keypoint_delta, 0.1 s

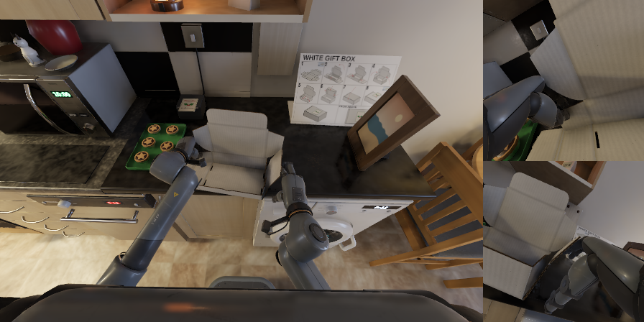R 122 516 307, -15 78 61, 18 -58 79, 96, tips 17 -12 122, 29 104 124, 6 105 124, -13 40 67. L -163 533 452, 22 91 36, 17 33 -93, 0, tips 16 -40 123, 24 -53 125, 6 -55 125, -14 -43 56. Base. Head 1 52. Camera 590, 0 79 61, 100 0 0

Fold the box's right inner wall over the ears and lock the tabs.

R476500496511502505534503499t500500500i500502500m500500500r500500499 L504505501495500500495500500t505474488i498523489m500515492r500500500 B500500500
